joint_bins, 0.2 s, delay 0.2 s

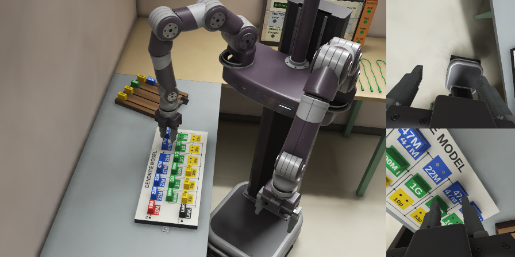R joints 28 50 29 110 -2 -9 -31, 303 -316 92, 0 1 -100, 7 -100 -1, 38. L joints 7 41 17 86 0 37 -7, 503 242 248, 0 0 -100, 0 -100 0, 94. Torso joints 830. Base. Camera 1270 464 1270, -61 -42 -67, -60 80 4

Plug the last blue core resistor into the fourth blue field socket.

161 128 128 127 131 128 122 103 128 128 128 128 128 128 128 255 128 128 128 128
